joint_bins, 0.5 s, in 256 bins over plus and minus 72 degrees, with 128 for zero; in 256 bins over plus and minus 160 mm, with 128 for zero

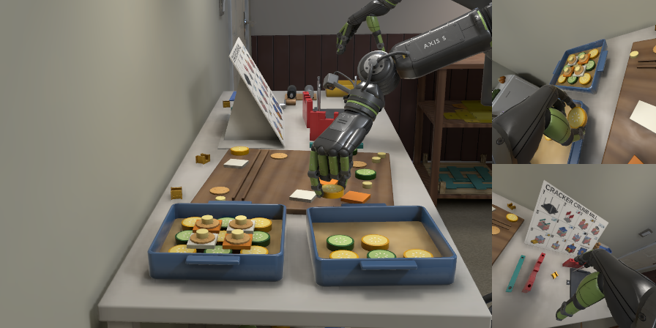R joints 114 7 -87 103 -103 95 -85, 420 71 1117, 0 0 -100, 100 0 0, 96, tips 15 -12 123, 21 106 124, 4 106 125, -13 107 122, -28 104 102. L joints 40 117 -66 100 70 -47 73, 270 695 963, 0 -1 -100, -39 -92 1, 26, tips 15 -19 124, 15 -75 125, 6 -44 64, -10 -42 58, -22 -41 52. Torso joints 411. Base. Camera -110 1729 1367, 45 -84 -31, -88 -47 -2

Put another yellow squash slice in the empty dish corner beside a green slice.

128 128 128 128 128 128 128 255 128 128 128 128 128 128 128 128 128 128 128 128 128 128 128 127 122 115 111 129 141 127 29 128 128 128 128 128 128 128 128 128 128 128 128 128 128 128 128 128 128 128
